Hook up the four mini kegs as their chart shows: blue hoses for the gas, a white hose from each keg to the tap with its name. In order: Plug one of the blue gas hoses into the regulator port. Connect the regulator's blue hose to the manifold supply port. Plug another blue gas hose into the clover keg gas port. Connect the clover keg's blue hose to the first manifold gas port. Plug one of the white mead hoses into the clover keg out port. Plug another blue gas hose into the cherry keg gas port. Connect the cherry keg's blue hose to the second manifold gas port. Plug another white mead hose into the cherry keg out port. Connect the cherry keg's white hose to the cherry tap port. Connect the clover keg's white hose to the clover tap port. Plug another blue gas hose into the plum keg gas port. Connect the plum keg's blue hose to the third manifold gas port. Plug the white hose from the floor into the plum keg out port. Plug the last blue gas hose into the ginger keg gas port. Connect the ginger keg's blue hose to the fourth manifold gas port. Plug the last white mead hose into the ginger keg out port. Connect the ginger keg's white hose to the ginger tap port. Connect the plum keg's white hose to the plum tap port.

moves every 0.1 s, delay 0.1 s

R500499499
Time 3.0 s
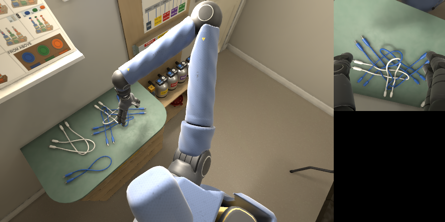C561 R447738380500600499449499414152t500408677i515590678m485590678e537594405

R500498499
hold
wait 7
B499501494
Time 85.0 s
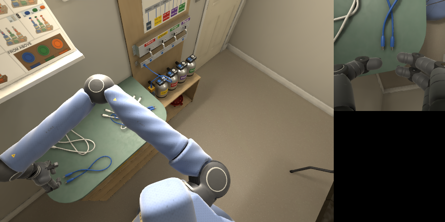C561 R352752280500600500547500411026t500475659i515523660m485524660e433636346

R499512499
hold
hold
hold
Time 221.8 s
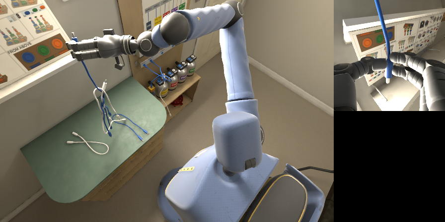C561 R421603371402517509484459410005t500485658i515509660m485515661e573611443

hold
hold
hold
hold
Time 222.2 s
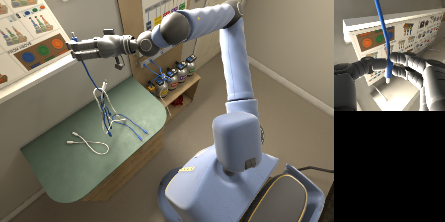C561 R421603371402517509484459410005t500485658i515509660m485515661e573611443

hold
hold
hold
hold
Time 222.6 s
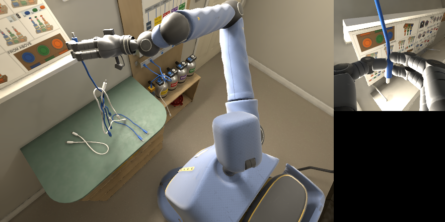C561 R421603371402517509484459410005t500485658i515509660m485515661e573611443

hold
hold
hold
hold
hold
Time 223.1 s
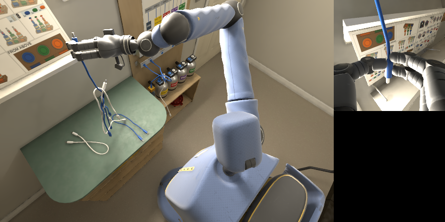C561 R421603371402517509484459410005t500485658i515509660m485515661e573611443

hold
hold
hold
hold
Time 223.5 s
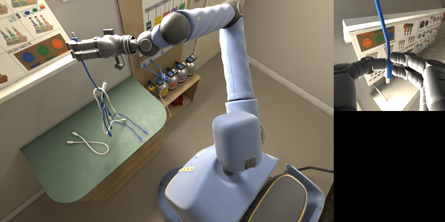C561 R421603371402517509484459410005t500485658i515509660m485515661e573611443

hold
hold
hold
hold
hold
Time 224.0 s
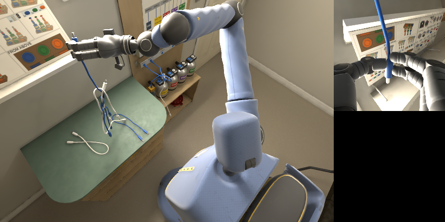C561 R421603371402517509484459410005t500485658i515509660m485515661e573611443

hold
hold
hold
hold
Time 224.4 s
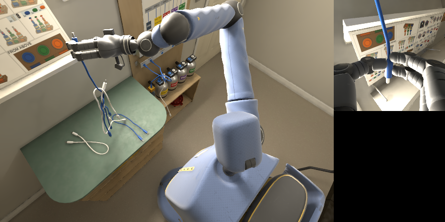C561 R421603371402517509484459410005t500485658i515509660m485515661e573611443

hold
hold
hold
hold
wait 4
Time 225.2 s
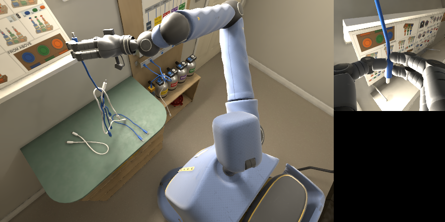C561 R421603371402517509484459410005t500485658i515509660m485515661e573611443

hold
hold
hold
hold
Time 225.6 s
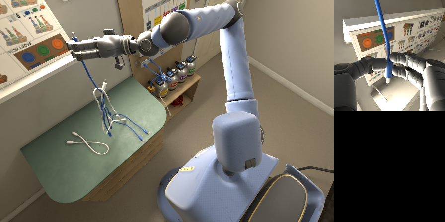C561 R421603371402517509484459410005t500485658i515509660m485515661e573611443

hold
hold
hold
hold
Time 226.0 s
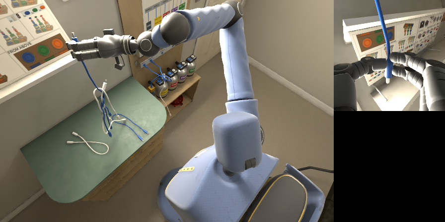C561 R421603371402517509484459410005t500485658i515509660m485515661e573611443

R497498495501500500500
R493498490502500499500
R486498483503500498500
R480498477503499497500
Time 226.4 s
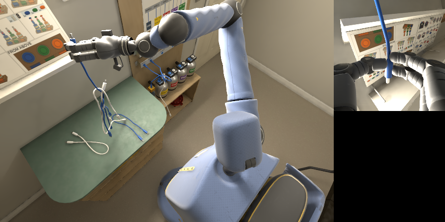C561 R419603369402518510484460410005t500485658i515509660m485515661e571610442

R475498471505499496500e471482484
R472499468506499495500e468479480
R475503470507498495500e470483482
R480511476507498495500e475491487
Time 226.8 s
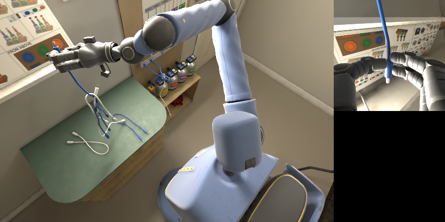C561 R409604357403523509484468407005t500485658i515509660m485515661e559602434

R488519485508498495500e484499494
R495526493509498495500e491505500
R502532500510497495500e500512508
R509533507510496495500e508515513
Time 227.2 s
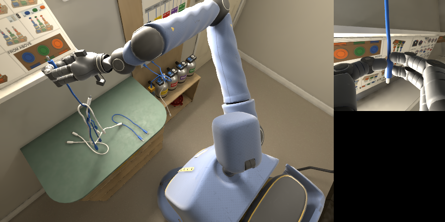C561 R404613353404528509485481403005t500485658i515510660m485515661e551600430

R516531515511496495500e519518518
R522524521512495494500e527518519
R528518528513495493500e537519521
R532512533513494493500e545519521
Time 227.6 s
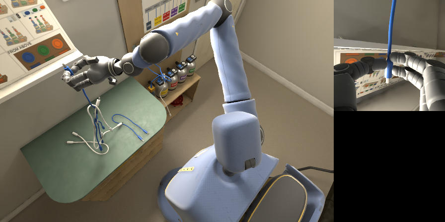C561 R411626361406533509490498400005t500485658i515510660m485515661e558605436

R535508537513494493500e551519520
R536506539513494492500e553519517
R536506539514494492500e553519514
R535507539514494492500e551519512
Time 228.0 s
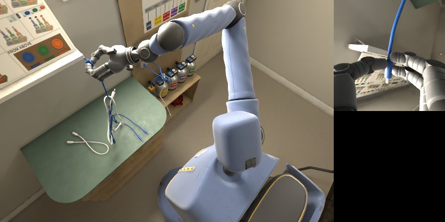C561 R427630379409540508501521402005t500485658i515510660m485515661e582614445

R532509540513493492500e547521510
R527513541513493491500e542522509
R520519542512493491500e535523508
R513524542512493491500e528522507
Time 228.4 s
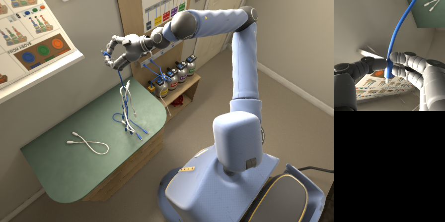C561 R438636398413548507514538409005t500485658i515510660m485515661e599622449

R507529543512492491500e521522507
R503532544512492491500e516522507
R502533544512492491500e512520506
R501533543512492491500e509518505
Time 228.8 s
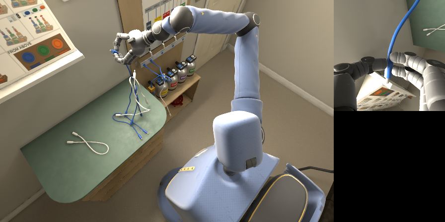C561 R440650417418557506529551419005t500485658i515510661m485515661e605630452

R500535540511492491500e505516505
R499538537512492491500e502515505
R497542532512491491500e498514505
R496547527512490491500e494515505
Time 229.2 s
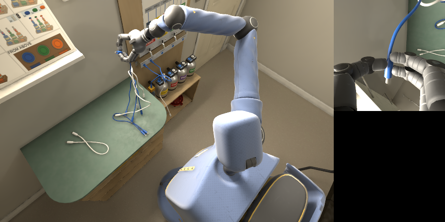C561 R439667433425565506546559433005t500485658i515510661m485515661e605636454

R494549523512489491500e491514505
R493552520512488490500e487513505
R492552518512488490500e483510504
R492553517511488490500e481511504
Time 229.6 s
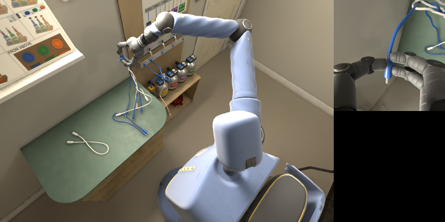C561 R437686442432573505561561450005t500485658i515510661m485515661e602639455

R493552516511487491500e482512504
R495551514510486490500e482512504
R499549508510485489500e479507502
R502546501510484488500
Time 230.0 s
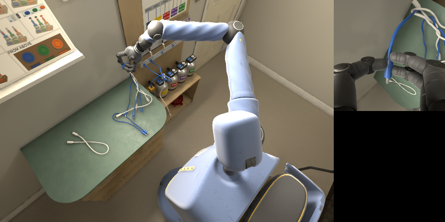C561 R434709449441581504577558473005t500485658i515510661m485515661e594644457

R507543493510483487500
R511540487510482487500
R514539483509481486500
R516538481508480485500e476496498
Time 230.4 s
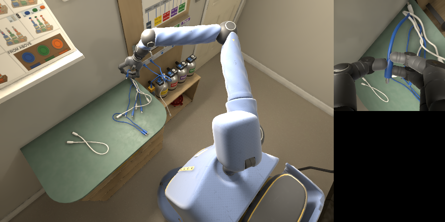C561 R438728446455589503589545502005t500485657i515510661m485515661e585644456

R516537480507480485500e475497498
R517535480506481486500e477499498
R518535480504483488500t500515491i500486491m500486492e479502498
R519532480503484489500t500516491i500485491m500485492
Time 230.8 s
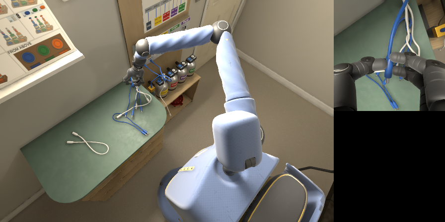C561 R445744439472596502591526532005t500485657i515510661m485515661e576643455

R520530479502484490500t500513493i500488493m500488493
R520530478501485490500
R521530479501486491500t500512494m500489494
R520529479501487491500
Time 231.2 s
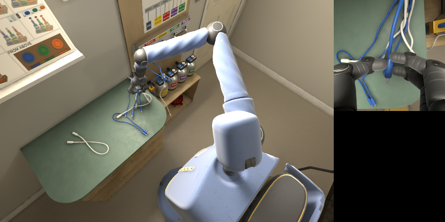C561 R455759430487599500583511554005t500485658i515510661m485515661e568645455

R520528480501488491500
R518528481500489492500t500513493m500488493e485507499
R516526484500490494500t500512494m500488494
R513524486500493495500t500513493
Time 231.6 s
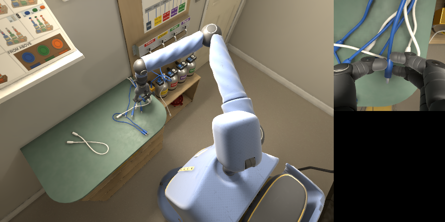C561 R463771423497600500574502567005t500485658i515510661m485515661e563648454

R510522489500496497500t500512494
R507521492i500488493
R505517494
R504513495
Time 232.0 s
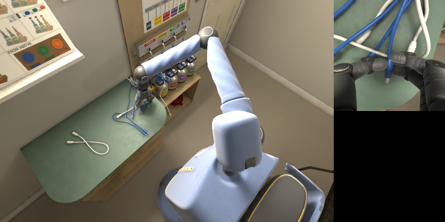C561 R467781420500600500572500570005t500485658i515510661m485515661e561653455

R502509496
R501505497501499500500
R500502498
hold
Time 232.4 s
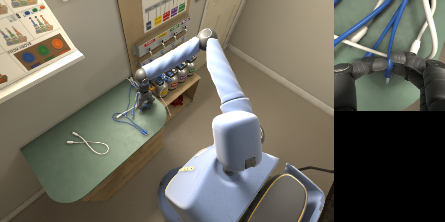C561 R467784419500600500571500570005t500485658i515510661m485515661e560655455

hold
hold
R500498498
hold
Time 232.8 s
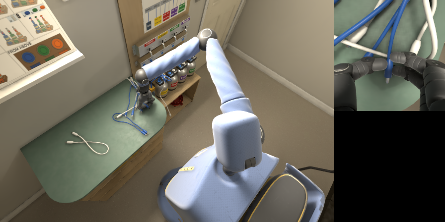C561 R467784419500600500571500570005t500485658i515510661m485515661e560655455

R500498500
hold
hold
hold
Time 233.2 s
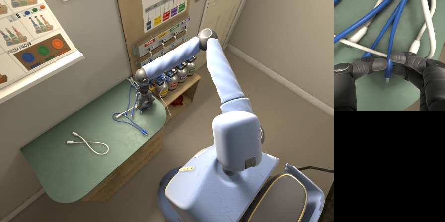C561 R467784420500600500571500570005t500485658i515510661m485515661e561655455

hold
hold
hold
hold
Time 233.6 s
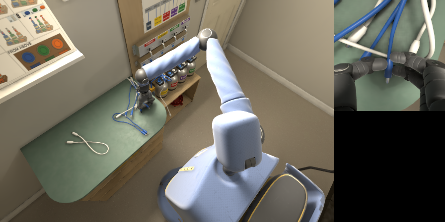C561 R467784420500600500571500570005t500485658i515510661m485515661e561655455

hold
hold
hold
hold
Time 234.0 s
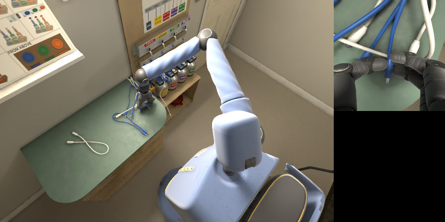C561 R467784420500600500571500570005t500485658i515510661m485515661e561655455

hold
hold
hold
hold
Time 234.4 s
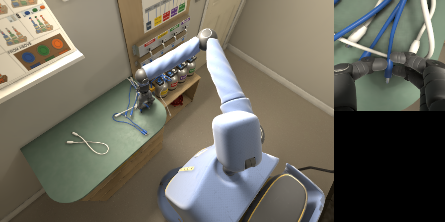C561 R467784420500600500571500570005t500485658i515510661m485515661e561655455

hold
hold
hold
hold
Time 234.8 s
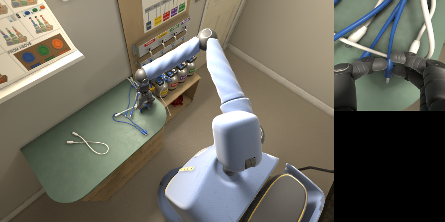C561 R467784420500600500571500570005t500485658i515510661m485515661e561655455

hold
hold
hold
hold
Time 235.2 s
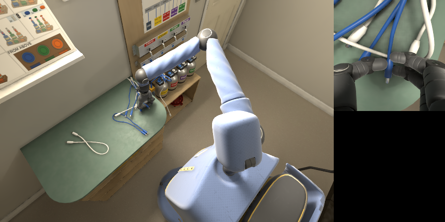C561 R467784420500600500571500570005t500485658i515510661m485515661e561655455

hold
hold
hold
hold
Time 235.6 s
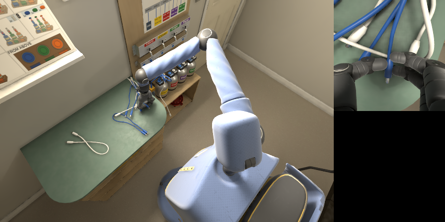C561 R467784420500600500571500570005t500485658i515510661m485515661e561655455

hold
hold
hold
hold
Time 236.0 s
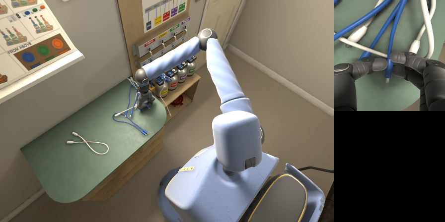C561 R467784420500600500571500570005t500485658i515510661m485515661e561655455

hold
Rt500509495i500492495m500491495
Rt500501498i500502497m500499497
Rt500494501i500510499m500505499
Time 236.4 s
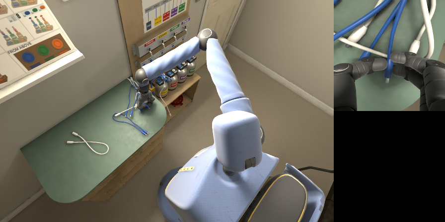C561 R467784420500600500571500570006t500485658i515511661m485515661e561655455

Rt500492502i500511499m500506499
Rt500492502i500510500m500506500
Rt500496500i500507500m500503500
Ri500502500
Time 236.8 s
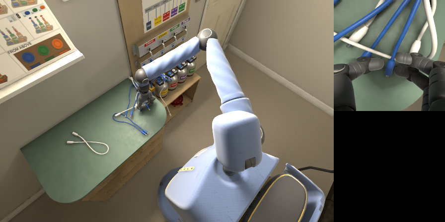C561 R467784420500600500571500570023t500476659i515523660m485522660e560655455

hold
R500495498t500501500i500499500
R500490498i500499500
R500482499
